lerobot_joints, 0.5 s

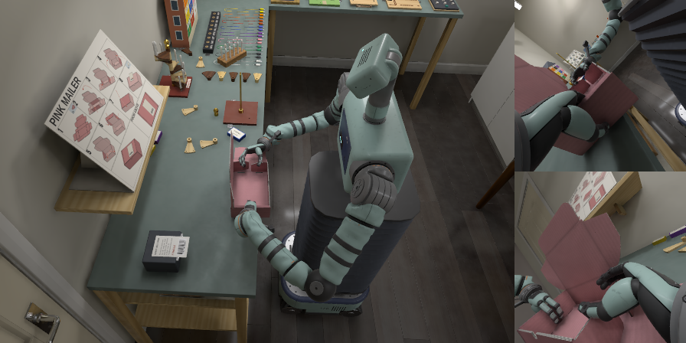R joints 0 30 -20 103 130 -37 -6, 393 -99 914, -4 99 -11, 99 5 15, 42, tips 22 15 104, 18 70 106, 6 70 105. L joints 27 46 -36 107 104 -72 -29, 385 116 872, 1 -19 -98, -5 98 -19, 13, tips 13 -37 102, 18 -62 105, 3 -64 104. Torso joints 293. Base. Camera 367 849 2042, 0 -63 -78, -100 -3 2
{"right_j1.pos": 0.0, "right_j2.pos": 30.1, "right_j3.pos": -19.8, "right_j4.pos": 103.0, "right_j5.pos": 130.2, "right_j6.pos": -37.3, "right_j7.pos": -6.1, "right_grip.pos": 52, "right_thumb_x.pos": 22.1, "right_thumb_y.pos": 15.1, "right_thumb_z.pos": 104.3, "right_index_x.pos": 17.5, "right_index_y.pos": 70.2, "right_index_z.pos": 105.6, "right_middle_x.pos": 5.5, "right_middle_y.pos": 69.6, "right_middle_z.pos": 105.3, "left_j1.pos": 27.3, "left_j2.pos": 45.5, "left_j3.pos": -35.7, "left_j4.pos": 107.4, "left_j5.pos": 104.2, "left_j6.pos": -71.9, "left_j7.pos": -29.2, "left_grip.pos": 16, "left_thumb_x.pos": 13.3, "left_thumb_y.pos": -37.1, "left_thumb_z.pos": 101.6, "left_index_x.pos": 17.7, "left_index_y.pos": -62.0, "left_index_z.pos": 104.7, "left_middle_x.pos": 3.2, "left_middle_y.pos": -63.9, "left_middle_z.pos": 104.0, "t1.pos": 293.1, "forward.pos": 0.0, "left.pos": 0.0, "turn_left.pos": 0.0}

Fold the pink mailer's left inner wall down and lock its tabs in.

{"right_j1.pos": -0.3, "right_j2.pos": 29.1, "right_j3.pos": -19.4, "right_j4.pos": 101.9, "right_j5.pos": 131.2, "right_j6.pos": -38.6, "right_j7.pos": -7.2, "right_grip.pos": 60, "right_thumb_x.pos": 13.2, "right_thumb_y.pos": 9.1, "right_thumb_z.pos": 104.3, "right_index_x.pos": 17.5, "right_index_y.pos": 70.4, "right_index_z.pos": 105.6, "right_middle_x.pos": 3.3, "right_middle_y.pos": 69.8, "right_middle_z.pos": 105.3, "left_j1.pos": 30.5, "left_j2.pos": 46.0, "left_j3.pos": -38.9, "left_j4.pos": 108.6, "left_j5.pos": 100.6, "left_j6.pos": -74.1, "left_j7.pos": -22.3, "left_grip.pos": 0, "left_thumb_x.pos": 16.0, "left_thumb_y.pos": -63.6, "left_thumb_z.pos": 89.1, "left_index_x.pos": 16.7, "left_index_y.pos": -49.9, "left_index_z.pos": 101.7, "left_middle_x.pos": 3.2, "left_middle_y.pos": -55.8, "left_middle_z.pos": 103.2, "t1.pos": 292.7, "forward.pos": -0.1, "left.pos": 0.1, "turn_left.pos": 0.0}
